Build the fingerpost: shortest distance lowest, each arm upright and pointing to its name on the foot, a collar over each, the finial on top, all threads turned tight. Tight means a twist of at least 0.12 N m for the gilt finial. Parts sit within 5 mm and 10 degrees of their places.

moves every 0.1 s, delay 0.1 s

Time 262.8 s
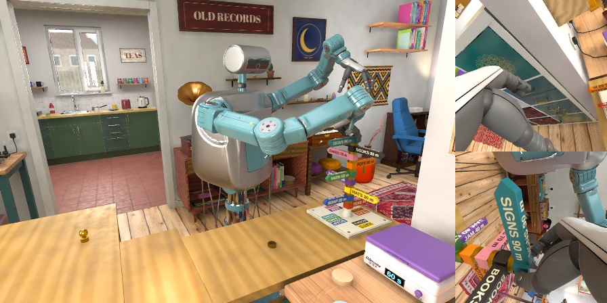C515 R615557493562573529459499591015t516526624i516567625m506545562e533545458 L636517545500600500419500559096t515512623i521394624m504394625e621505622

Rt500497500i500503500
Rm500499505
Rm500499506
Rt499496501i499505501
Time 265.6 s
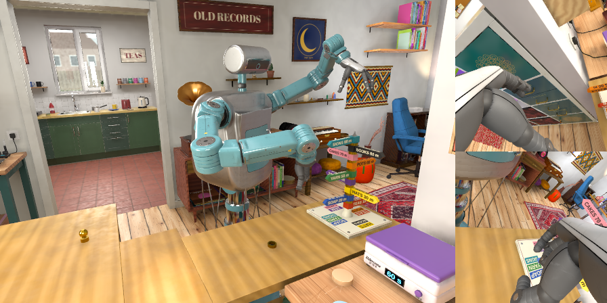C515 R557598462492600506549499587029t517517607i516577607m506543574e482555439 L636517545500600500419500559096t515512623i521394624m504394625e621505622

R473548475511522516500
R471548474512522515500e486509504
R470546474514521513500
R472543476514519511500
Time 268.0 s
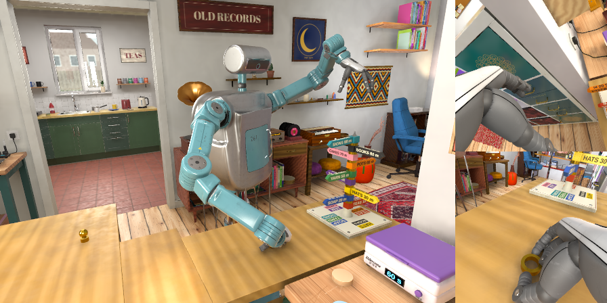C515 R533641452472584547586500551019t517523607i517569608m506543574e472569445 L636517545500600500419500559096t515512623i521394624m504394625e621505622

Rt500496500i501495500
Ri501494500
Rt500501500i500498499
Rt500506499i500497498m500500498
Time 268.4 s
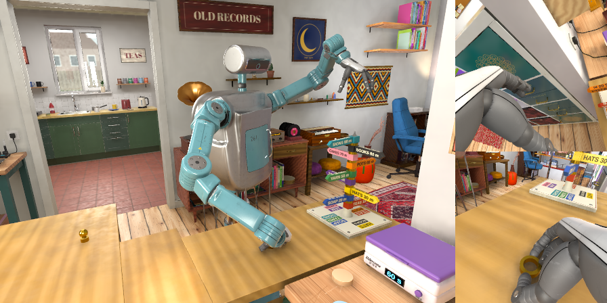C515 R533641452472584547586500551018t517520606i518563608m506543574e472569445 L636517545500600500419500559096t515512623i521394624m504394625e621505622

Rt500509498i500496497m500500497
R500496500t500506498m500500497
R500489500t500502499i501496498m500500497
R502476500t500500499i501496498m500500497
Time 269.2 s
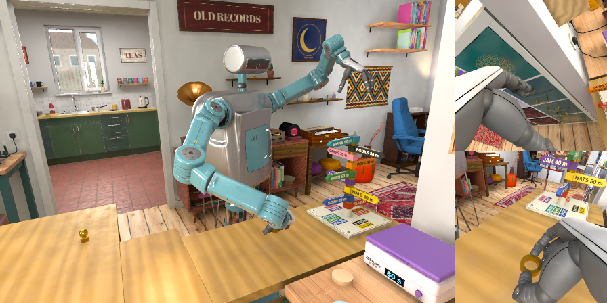C515 R538620452473584547587500550016t517524606i518565607m506544567e470560442 L636517545500600500419500559096t515512623i521394624m504394625e621505622

R539451502501503500500m500500497
R541453503m500501498
R542454503500502500500t499503499i500495498m500501498e530489494
R543455503500503500500t499502499e535487494
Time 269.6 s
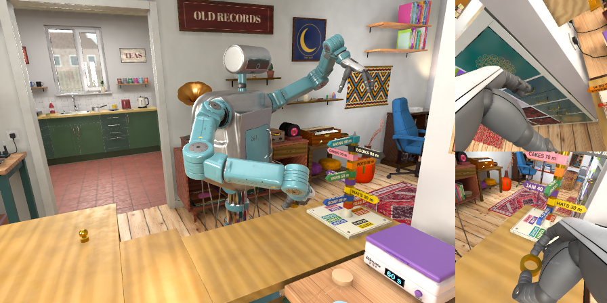C515 R555600454474584548588500547016t517524606i518565607m506544564e480556439 L636517545500600500419500559096t515512623i521394624m504394625e621505622

R544455504500503500500t499501499i500497499e537487496
R544456505500502500500e539486499
R544457507500502500500m500500501e542483501
R544457509
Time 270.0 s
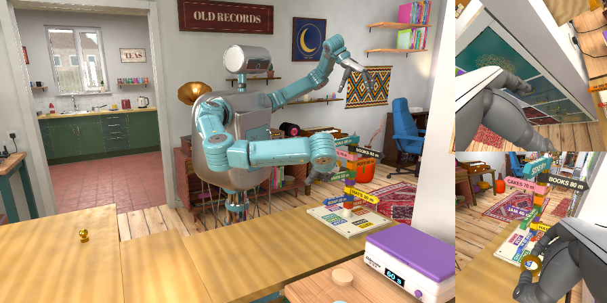C515 R574581457475584549590501544016t517524606i517565608m506545564e497550440 L636517545500600500419500559096t515512623i521394624m504394625e621505622

R545458510500502500500
R545459512
R545460514500502499500
R545461518500502499500
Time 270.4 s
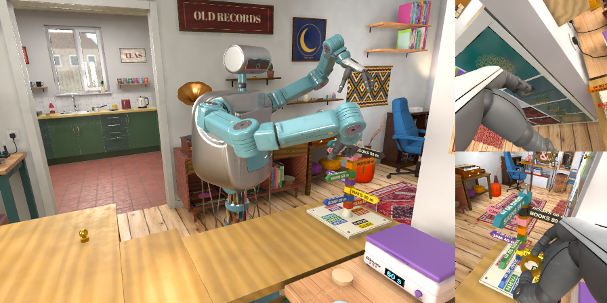C515 R593563463477584550591500542016t516524606i517565608m506545564e517540445 L636517545500600500419500559096t515512623i521394624m504394625e621505622

R544463523500503500500i501496499
R541467530500506500500t500502499i501495498
R535473537500510499500t500503499m500500499e517484512
R526482542499513499500i501494498e502490501
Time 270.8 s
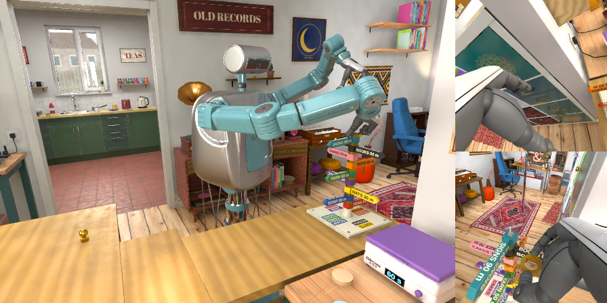C515 R610549477481584552594501534016t517524606i518565608m506545564e531531455 L636517545500600500419500559096t515512623i521394624m504394625e621505622

R517491545500514499500t500504498i501493497
R509497540501513500500t500504498i501492497m500500499
R505499528501510500500
R503500515500505499500i501493497
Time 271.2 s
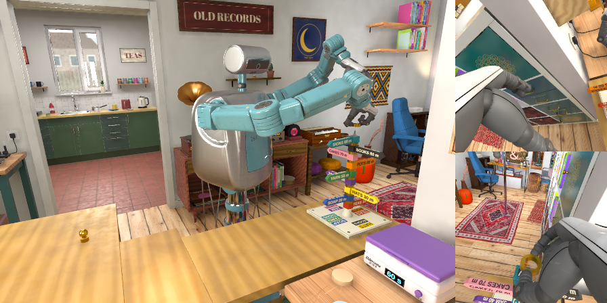C515 R615546493490584554599501517015t517525607i517566608m506545563e529530453 L636517545500600500419500559096t515512623i521394624m504394625e621505622

R501501506t499503498i501494497
Rt499500498i501496498
hold
Rt499500499m500500501
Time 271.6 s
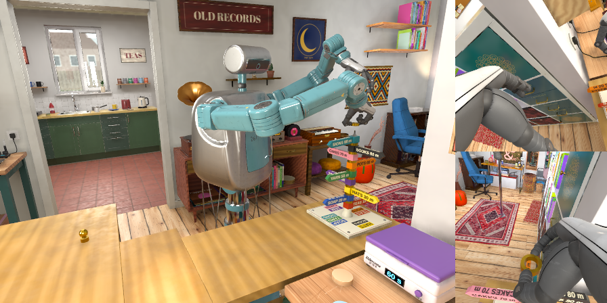C515 R615546495492584554599500516016t517525606i518565608m506545563e528530453 L636517545500600500419500559096t515512623i521394624m504394625e621505622

Rm500500502
hold
R499500499
hold
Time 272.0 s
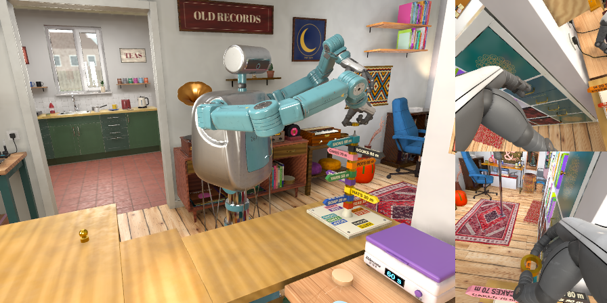C515 R615546495492584554599500516016t516524606i518565608m506545565e528530453 L636517545500600500419500559096t515512623i521394624m504394625e621505622

hold
hold
R501506500
R503513500501500501500
R502517499
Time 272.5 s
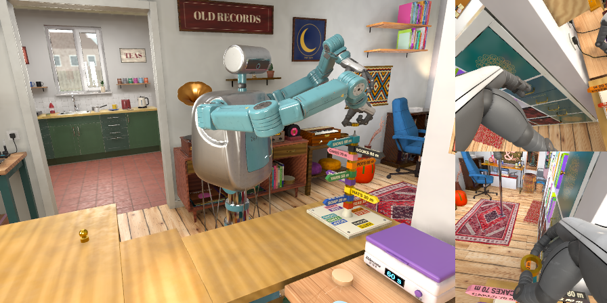C515 R615548495491584554599500516016t516524606i518565608m506545565e529532453 L636517545500600500419500559096t515512623i521394624m504394625e621505622

R501518500i500497499
R500515500t500500499i500499500
R500511500t500499500i500501500
Rt500498500
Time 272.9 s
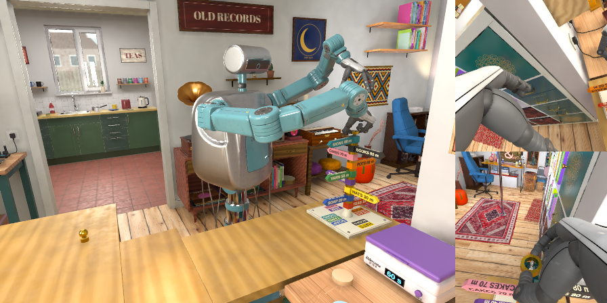C515 R616555495491583555599500516016t516524606i517565608m506545565e528536452 L636517545500600500419500559096t515512623i521394624m504394625e621505622

Rt500498500i500502499
R500497500t500497500i500503500
R500494500t499495500i499507500m500500501
R500490500t499494501i499509500m500499505
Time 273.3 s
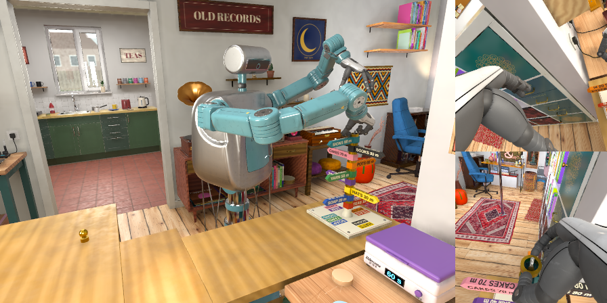C515 R616555495491583555599500516020t516521606i517568608m506545565e528535453 L636517545500600500419500559096t515512623i521394624m504394625e621505622

R500488500t500496501m500499507
R500492500m500499507
hold
Rm500500503
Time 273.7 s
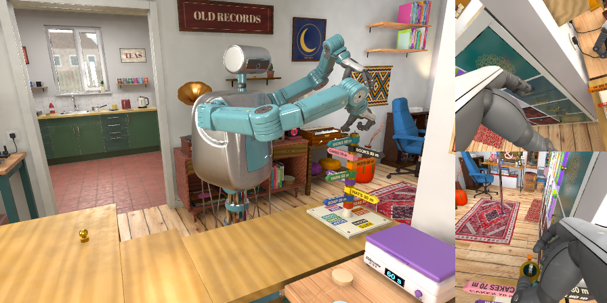C515 R616552495491583555599501516029t516516607i516576608m506543572e529534453 L636517545500600500419500559096t515512623i521394624m504394625e621505622

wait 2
Rt501499503i499504505
Rt501492512i498512514
Rt501481516i498522516
Rt497475512i500524510
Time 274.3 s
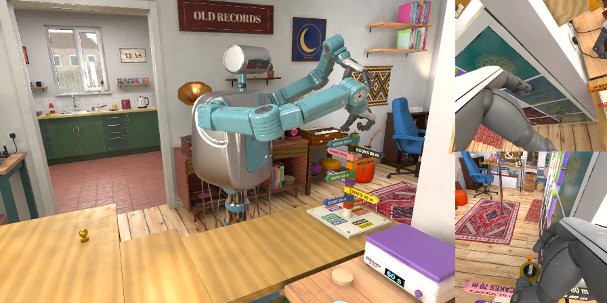C515 R616552495491583555599501516037t517512614i515585618m506543574e529534453 L636517545500600500419500559096t515512623i521394624m504394625e621505622

Rt499480505
hold
Rt500495500
hold
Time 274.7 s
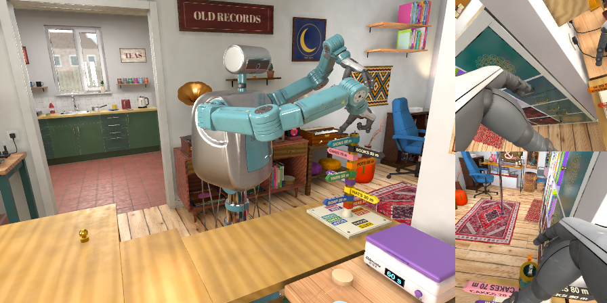C515 R616552495491583555599501516070t516490623i515605624m506543574e529534453 L636517545500600500419500559096t515512623i521394624m504394625e621505622

hold
hold
hold
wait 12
R501496494t500503501i500494502
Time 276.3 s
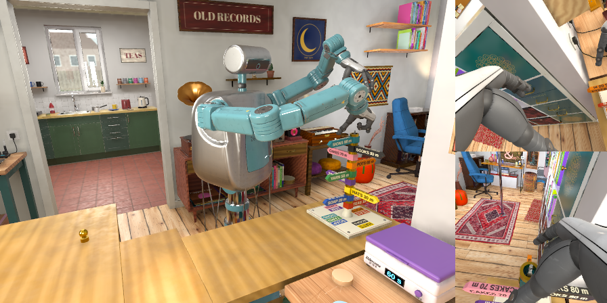C515 R616552495491583555599501516072t516488623i515605624m506543574e529534453 L636517545500600500419500559096t515512623i521394624m504394625e621505622

R501491486t500509502i500487502
R501487477t500513501i500483501
R499488471499500500500t500513500
R490500469497500500500t500510500i500490500
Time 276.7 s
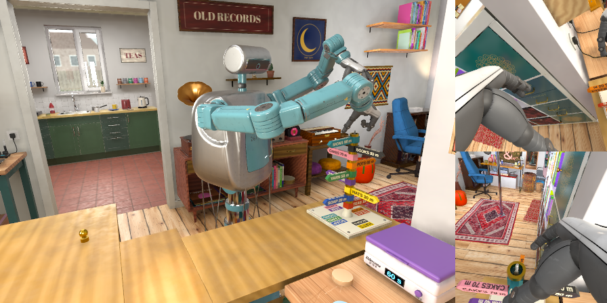C515 R616547486491583554599501516051t516500625i515589625m506543574e529531454 L636517545500600500419500559096t515512623i521394624m504394625e621505622

R479514468495499499500t499510500i500495500e478504485
R470529470494498499500t500506500i500494500
R464538474493498499500t500504500i500496500
R463543478493498499500t500503500
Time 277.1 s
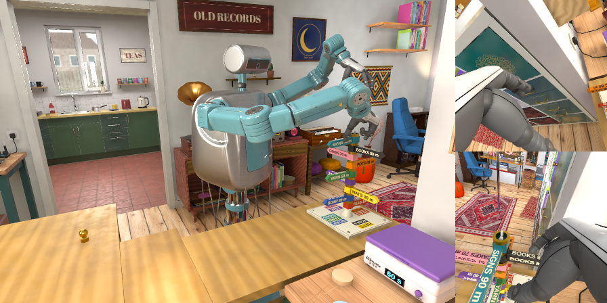C515 R605558472492588547598500518039t515509625i515582625m506543574e517536445 L636517545500600500419500559096t515512623i521394624m504394625e621505622

R463543479493498499500t500503500
R463544480492498499500t500503500
R463545481491497499500t500499500i500499500e459514491
R463545482490497499500t500503500i500495500m500500499
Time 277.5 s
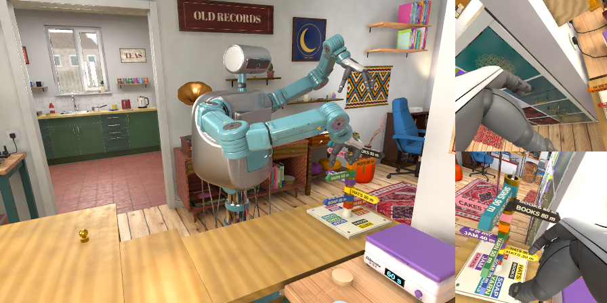C515 R590577463493593536598500521036t515511625i515581626m506543574e500545439 L636517545500600500419500559096t515512623i521394624m504394625e621505622

R463545483489498499500t500501500i500499500m500501500
R463545484488498498500t500503500i500497500m500501500
R463545483488498498500t500501500i500502500m500500501
R463545482488499498500i500502500
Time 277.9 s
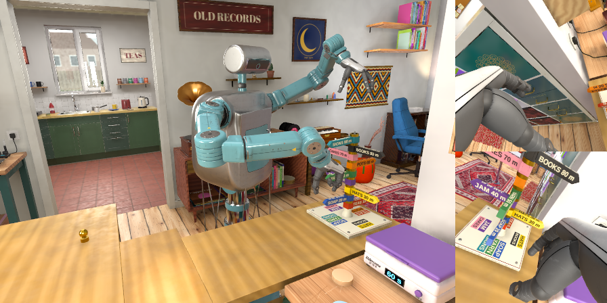C515 R574597454495598519597500524033t515513625i515578626m506544574e482550438 L636517545500600500419500559096t515512623i521394624m504394625e621505622

R463543482488499498500
R465539483489499498500
R469534485491499498500
R477525489494499499500
